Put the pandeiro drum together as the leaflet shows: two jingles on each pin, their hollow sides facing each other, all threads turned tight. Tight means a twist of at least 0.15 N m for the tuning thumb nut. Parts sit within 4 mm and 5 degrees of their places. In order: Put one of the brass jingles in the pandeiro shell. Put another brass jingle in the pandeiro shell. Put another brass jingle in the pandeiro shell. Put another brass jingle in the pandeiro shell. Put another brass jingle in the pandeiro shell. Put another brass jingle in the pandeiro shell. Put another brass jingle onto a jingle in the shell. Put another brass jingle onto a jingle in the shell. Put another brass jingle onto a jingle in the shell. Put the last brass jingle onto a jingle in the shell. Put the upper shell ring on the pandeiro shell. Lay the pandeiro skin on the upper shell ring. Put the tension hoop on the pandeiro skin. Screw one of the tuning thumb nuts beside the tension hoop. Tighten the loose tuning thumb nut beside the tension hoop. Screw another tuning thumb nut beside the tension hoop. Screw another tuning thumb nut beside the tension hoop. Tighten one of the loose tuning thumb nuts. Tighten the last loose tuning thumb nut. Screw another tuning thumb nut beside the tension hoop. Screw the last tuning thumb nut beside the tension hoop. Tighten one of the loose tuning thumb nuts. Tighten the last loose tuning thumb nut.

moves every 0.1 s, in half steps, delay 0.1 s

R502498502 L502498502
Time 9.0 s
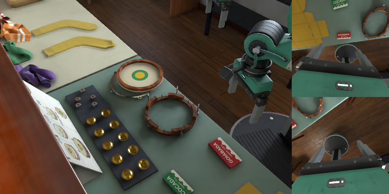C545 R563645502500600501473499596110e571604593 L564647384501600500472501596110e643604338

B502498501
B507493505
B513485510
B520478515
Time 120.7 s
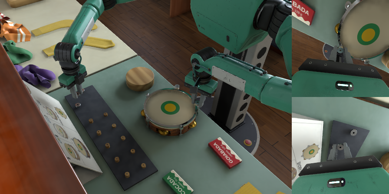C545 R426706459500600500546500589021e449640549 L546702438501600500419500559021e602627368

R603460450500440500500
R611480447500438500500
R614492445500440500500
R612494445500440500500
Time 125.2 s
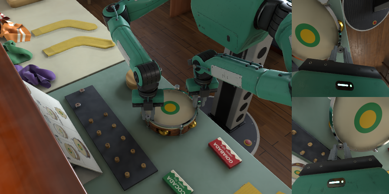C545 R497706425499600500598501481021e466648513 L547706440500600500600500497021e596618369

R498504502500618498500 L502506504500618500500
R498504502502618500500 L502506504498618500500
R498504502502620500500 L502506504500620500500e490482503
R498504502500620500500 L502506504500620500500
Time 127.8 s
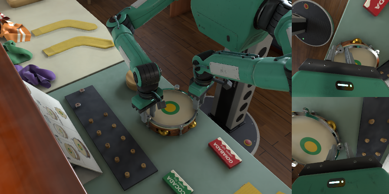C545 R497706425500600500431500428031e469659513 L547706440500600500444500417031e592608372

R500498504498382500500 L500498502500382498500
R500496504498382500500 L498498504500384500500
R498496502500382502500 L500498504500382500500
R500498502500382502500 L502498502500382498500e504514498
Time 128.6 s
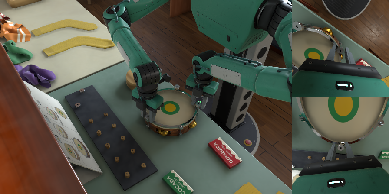C545 R496706425499600500588501453031e466648513 L547706440500600500595500468031e596617370

R502498502500382500500 L502498504500382500500e508520497
R500498502498384500500 L500498504500384500500
R500498504498384500500 L500498502500384498500e506514497
R500498504500384500500 L500498502500384498500
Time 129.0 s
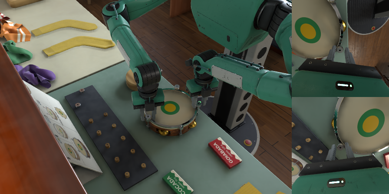C545 R497706425499600500592501538031e465645513 L548706440500600500585500552031e598621369

R500498502500384500500 L500500502500384500500
R500498502498382500500 L500500502500382500500e506520499
R500498502498382500500 L500498504500382500500
R500498502500382500500 L498498504500382498500
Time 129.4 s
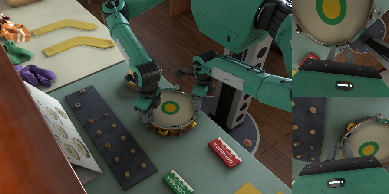C545 R497706425500600500531500595031e465642512 L547706440500600500515500599031e600625368

R500498502500382502500 L500498502500382498500e504516498
R502498502498382500500 L500500502500382500500
R500498504498384500500 L500498502500384500500
R500498504500382500500 L500498502500382500500e508520499
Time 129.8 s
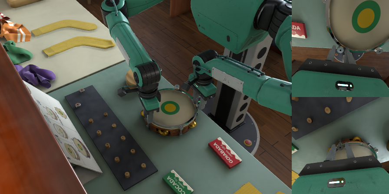C545 R497706425500600500456500590031e465640512 L547706440500600500442500582031e600628368

R500498502500404500483 L500498502500404500484
R500498502500452500500 L500500504500452500500
L502500504500486500500
hold
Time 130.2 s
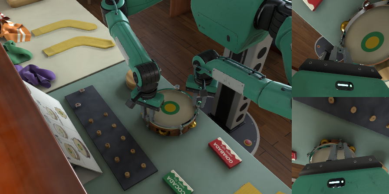C545 R497706425501600500410501544021e464639512 L547706440500600500404500529021e602632368

R500498502500522500500 L502500504500524500500
R500498502500568500490 L502500504500570500490e496488500
R500498502500604500500 L502500504500604500500
R500498502500614500500 L502500504500616500500e492480501
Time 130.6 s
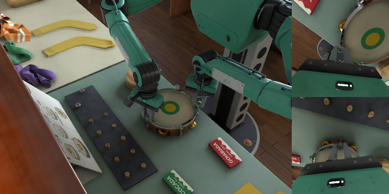C545 R497706425500600500429500571021e465640512 L547706440500600500418500558021e601630368

R498498502500616500500 L502500504500620500500
R498498504500616500500 L502500504500620500500e490480503
R498500504502620500500 L502500504500620502500
R498500504502618500500 L502500504500620502500
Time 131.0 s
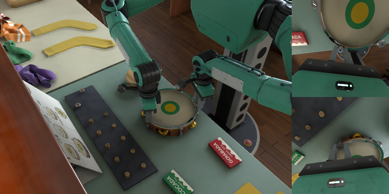C545 R497706425499600499497501600021e465641512 L547706440500600500481500598021e600626368

R500500502500616500500e504520500 L502500504500620500500e490480503
R500500502500618500500 L502500504500620500500
R498500502500618498500 L502500504498618500500
R500500502500616498500 L502500504498618500500e485480506
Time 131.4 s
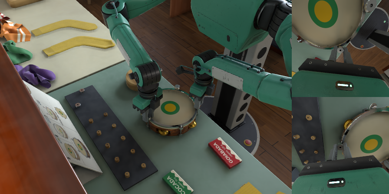C545 R497706425499600500582501557021e465645512 L547706440500600501571500571021e598622369

R498500504500618500500 L502500504500620500500
R498500504502618500500 L502500504500620500500
R500500502502618498500 L502500504500620500500e489480505
R500500502500616500500 L502500504500618500500
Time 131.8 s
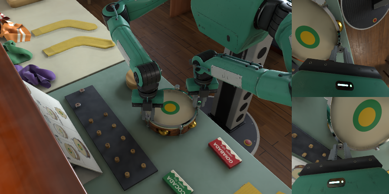C545 R497706425499600500599501484021e466647513 L547706440500600500600500501021e597619369

R500500502500616500500 L502500504500618502500e493478505
R500500502500618500500 L502500504500620502500
R500500502500620500500 L502500504500622500500
R500500502500618500500 L502500504500620500500e491482505
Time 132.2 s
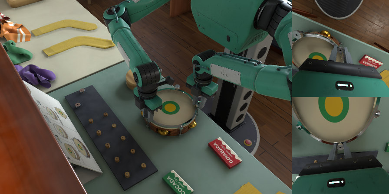C545 R497706425500600501552501415021e466651513 L547706440500600500566500425021e595614370

R500500502500616498500 L502500504500618500500
R500500502500618498500 L502500504500620500500
R500500502500618498500e510530501 L502502504500620502500e491480507
R500500502502618500500 L502502504500620502500
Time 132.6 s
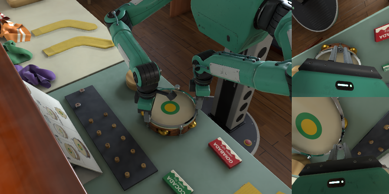C545 R497706425500600500458500409021e468657514 L547706440500600500474500403021e593609372

R500500502502598498500 L502502504500600500500
R500500502500550498500 L502500504500552500500
R500500502500514500500
hold
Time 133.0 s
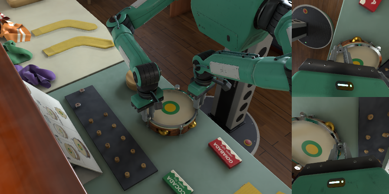C545 R497706425500600500416500445021e469659514 L547706440499600500427500432021e592607372

hold
hold
R500498502500500500500 L500498502
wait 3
R500498502500500500510 L500498502500500500510
hold
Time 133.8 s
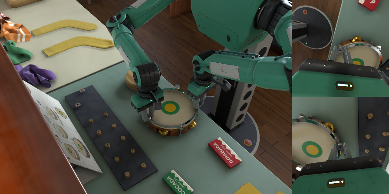C545 R497706425500600500416500446021e469659514 L547706440500600500427500432021e592607372

hold
hold
R502498504500484500500 L500500504500486500500
R500498502500440500500 L502500504500442498500
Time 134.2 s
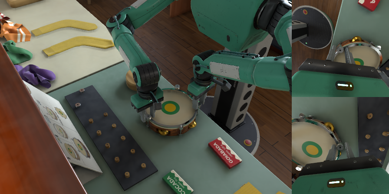C545 R497706425500600500417500445031e469659514 L547706440500600500428500431031e592607372

R500498502498400500500 L502500504500402498500
R500498502498386500500 L502500504500386500500
R500498502500382500500 L500500502498384500500e504518496
R500498502500384502500 L500498502500384500500
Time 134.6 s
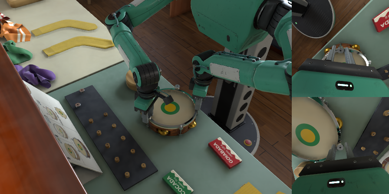C545 R497707425500600500463500407031e468656513 L547706440500600500479500402031e594611371

R500498504498384500500 L500498504500384500500
R500498504498382500500 L502498504500382498500e504520498
R500498502498382500500 L500498502500382498500
R500498502500382500500 L500498502500382500500
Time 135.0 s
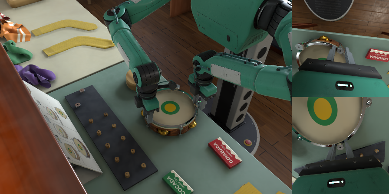C545 R497707425500600501548501412031e466651513 L547706440500600500561500421031e595614370

R500498502498382500500 L500500502500382500500e509520495
R502496502498382500500 L500498502500382498500
R500498504498384500500 L500498504500384498500
R500498502498382502500 L500498504500382500500e508520497
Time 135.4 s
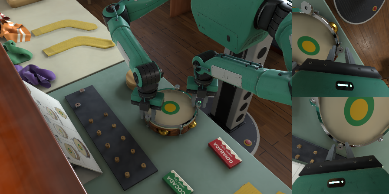C545 R497706425500600500600500491031e465646513 L547706440500600500600500507031e597620369

R500498502500384502500 L500498502500382500500
R500498502500384500500 L500498502500384500500e506518499
R500498502500382500500 L500500502500382498500
R500496504498382500500 L500498502500384498500e504518500
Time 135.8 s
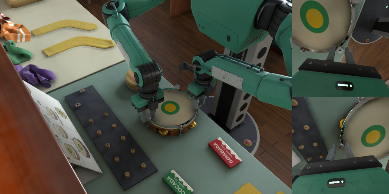C545 R497707425499600500578501562031e465644512 L547706440500600500567500574031e599623369

R500496504500382500500 L500498504500384500500
R500498502500382500500 L500498504500382500500e504514500
R500498502500384500500 L500498502500384500500
R500498502498384500500 L500498502500384500500
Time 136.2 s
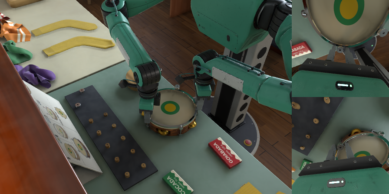C545 R497706425500600500502500600031e465641512 L547706441500600500486500599031e600626368

R500498502498384500500 L500498502500382500500
R500498502500384500500 L500498502502384500500e506516501
R500498504500398500483 L500498502502398500483
R500498504500440500500 L500498502500440500500
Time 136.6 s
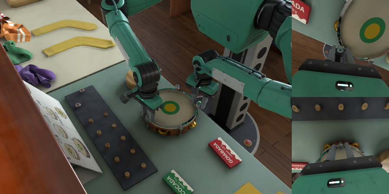C545 R496706425500600500425500566031e464639512 L547706440500600500415500553031e601631368

hold
hold
R500498502500516500500 L500500504500514500500
R500498502500558500500 L500500504500558500500
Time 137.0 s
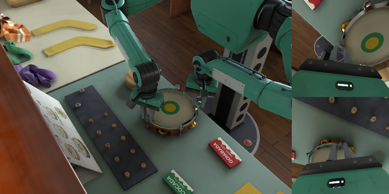C545 R497706425501600500410501544021e464639512 L547706440499600500404499529021e602632368

R500498502500598500490 L500500504500598500490e492482501
R500498502500614500500 L500500504500614500500
R500498502500616500500 L500500504500618500500
R500498502500618500500 L502500504500618502500e492482501
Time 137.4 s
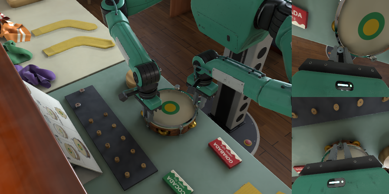C545 R497706425500600499462500592021e464640512 L547706440500600500447500585021e600628368

R500498502500616500500e504516498 L502500504500616502500
R500498502500618500500 L502500504500618500500
R500498502502618498500 L502500504498618500500e490480501
R500498502500616498500 L502500504498618500500
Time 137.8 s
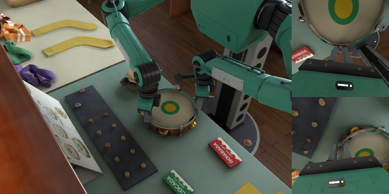C545 R497706425499600500546501589021e465643512 L547706440500600500531499595021e599624369

R500498504500618500500 L502500504500618500500
R498498502500618500500 L502500504500616500500e492486503
R498498502500616500500 L502500504500616500500
R498498502502618500500 L502500504500618500500e490478503
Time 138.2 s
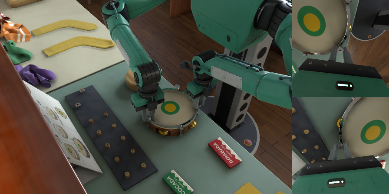C545 R497707425499600500598501522021e465646512 L547706440500600500593500537021e597620369

R498498502502618498500 L502500504500618502500
R498498502500618500500 L502500504500618502500
R498498502500616500500 L502500504500616500500e489480505
R498498502500616500500 L502500504500616500500
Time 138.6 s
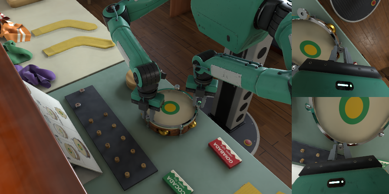C545 R497707425500600501579501439021e466649513 L547706440500600500588500452021e595615370

R498498502500616500500 L502500504500616500500
R498498502500618500500e506526501 L502500504500616500500e492482503
R498498502500618500500 L502500504500618502500
R498498502502616500500 L502500504500618502500
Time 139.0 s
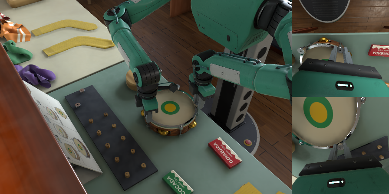C545 R497707425500600500504500400021e467654513 L547706440500600500521500402021e594611371

R498498502502618500500 L502500504500620500500e491478505
R498498502500618500500 L502500504500616500500
R498498502500604500500 L502500504500602500500
R500498502500560500500 L502500504500560500500
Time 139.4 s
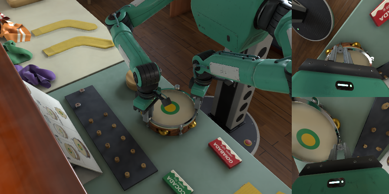C545 R497707425500600500434500425021e468657514 L547706440500600500447500415021e592608372

hold
hold
R500498502500500500500 L500498502500500500500
hold
hold
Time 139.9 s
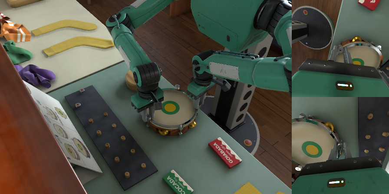C545 R497707425500600500416500445021e469659514 L547706440500600500426500432021e592607372

hold
hold
R500498502500500498510 L500498504500500500510
hold
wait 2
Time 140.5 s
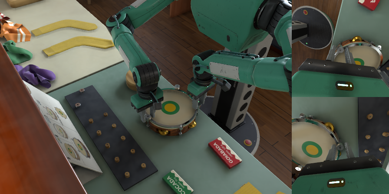C545 R497707425501600500416501445031e469659514 L547706440500600500426500432031e592607372

R500498502500474502500 L502500502498474500500
R500498502500428502500 L502500502498426500500
R500498502500394500500 L502500502500394500500
R500498504498384500500 L502498502500384500500e507518495
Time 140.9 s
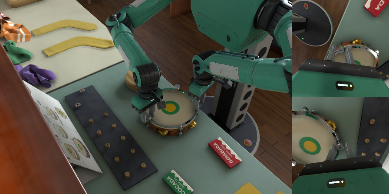C545 R497707425500600501440501420031e468656513 L547706440500600500454499411031e593610371

R500498504498382500500 L500498502500382500500
R500496504498382500500 L500498504500384498500
R502498502500382500500 L500500502500382498500e506518495
R500498502500384502500 L500498502500384500500
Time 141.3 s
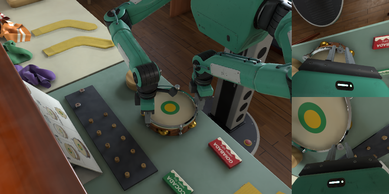C545 R497707425500600500513500401031e467652513 L547706440500600500529500404031e594613370

R500498502498384500500 L500498502500382500500
R500496502498382500500 L502498504500382500500
R500496504498382500500 L500498504500384498500e504516498
R500498504500382500500 L500498502500382498500
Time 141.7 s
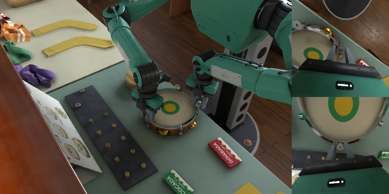C545 R497706425499600501590501456031e466647513 L548706440500600500596500470031e597618369

R500498502500384500500 L498498502500384500500
R500498500498384500500 L500498502500384500500e506520499
R500498502498382500500 L502498502500382498500
R500498504498382500500 L500498504500382498500
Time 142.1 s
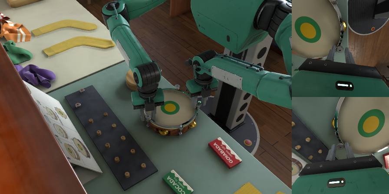C545 R497707425499600500592500540031e465644512 L547706440500600500584500554031e598622369

R500498504500382500500 L500500504500382500500e508520497
R500498502500384500500 L500500502500384500500
R500498502498382500500 L500498502500382500500e508516497
R500496502498382500500 L500498502500382498500
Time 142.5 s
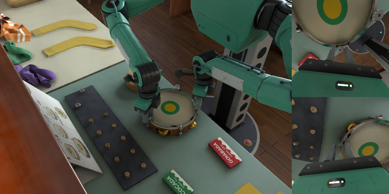C545 R497706425500600500539500592031e465642512 L547706440500600500523500597031e600626368

R500496502500384502500 L500498504500384498500
R500498502500384500500 L500498502500384500500e504518502
R502498502500382500500 L500498502500382500500
R500498504498382500500 L500498502500382500500e506516499
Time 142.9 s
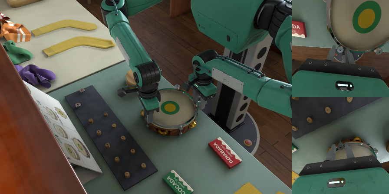C545 R496706425500600500445500583031e465639512 L547706440500600500432500574031e601631368

R502498504498408500483 L500498502500408500483
R500498502500456500500 L500498502500456500500
R500498502500488500500 L500498504500488500500
hold
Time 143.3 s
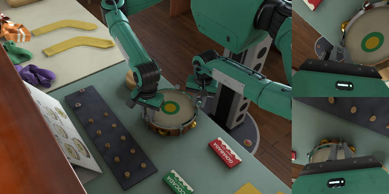C545 R497706425500600500410500544021e464639512 L547706440500600500404500529021e602632368

R500498502500526500500 L500498504500526500500
R500498502500574500500 L500500504500574500500
R500498502500606500490 L500500504500606500490e494478499
R500498502500616500500 L500500504500616502500
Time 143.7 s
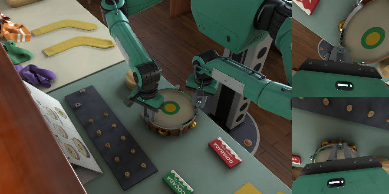C545 R497706425500600500424500565021e464639512 L547706440500600500414500551021e601632368

R498498502500616500500 L500500504500618502500
R498498502500618500500 L500500504500618500500
R498498502500618498500e502508498 L500500504500618500500e492480501
R498498504500618498500e502518500 L502500504500616500500
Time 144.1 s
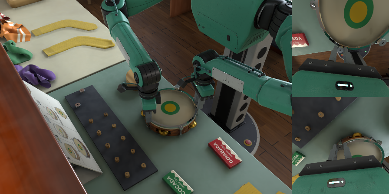C545 R497706425499600500511501599021e465641512 L547706440500600500495500600021e600626368

R498498504500618500500 L502500504500616500500
R500498502502618500500 L502500502500618500500e492480503
R500498502502618500500 L502500504500618500500
R500498502500618500500 L502500504500618502500
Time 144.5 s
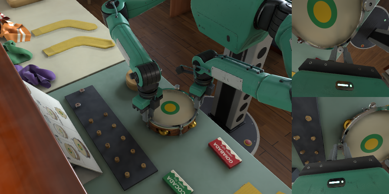C545 R497706425499600500576501564021e465644512 L547706440500600500565500576021e598623369

R500498502500618500500 L502500504500618502500e491482505
R500498502500618500500 L502500504500618500500
R498498502500618498500 L502500502498618500500
R498498502500618498500 L502500502498618500500e490480503
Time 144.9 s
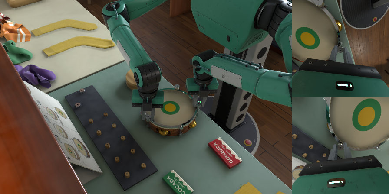C545 R497706425499600501599501483021e466646512 L547706440500600500600500499021e597619369

R498498502500618500500 L502500504500618500500
R500498502500618500500 L502500504500616500500
R500498502500618500500 L502500504500618500500e491484505
R500498502500614500500 L502500504500620500500
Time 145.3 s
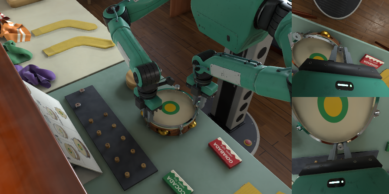C545 R497707425500600500541501409021e466650513 L547706440500600500555499417021e594614370

R500498502500596500500 L502500504500596500500
R500498502500568498500 L502500504500550500500
R500498502500544498500 L502500504500528502500e500492500
R500498500500528500500 L500500504500530502500
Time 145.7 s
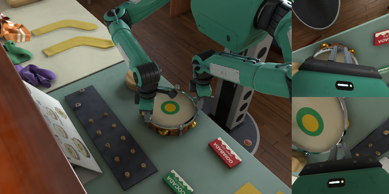C545 R497707425500600500486500401021e467653513 L547706440500600499505499400021e594612371

R502498500500518500500 L500500504500532500500
R502498500500512500500 L500500502500526500500
L498500502502516500500
L500500502500510500500
